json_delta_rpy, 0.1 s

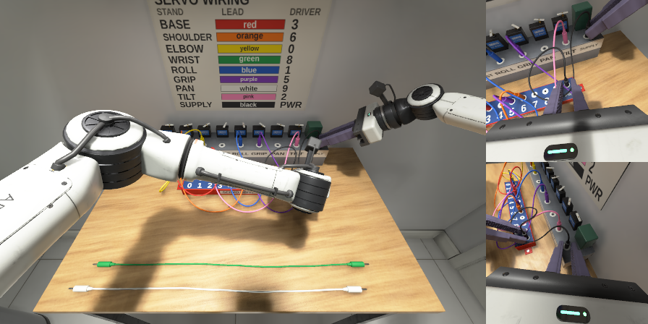R 641 -242 896, 33 63 -71, 88 -47 0, 19. L 535 -141 848, 70 -12 -70, -17 -99 0, 20. Base. Head 0 46. Camera 151 0 1305, 70 0 -72, 0 -100 0

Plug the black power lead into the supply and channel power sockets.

{"right": {"grip": 0.20}, "left": {"grip": 0.20}}
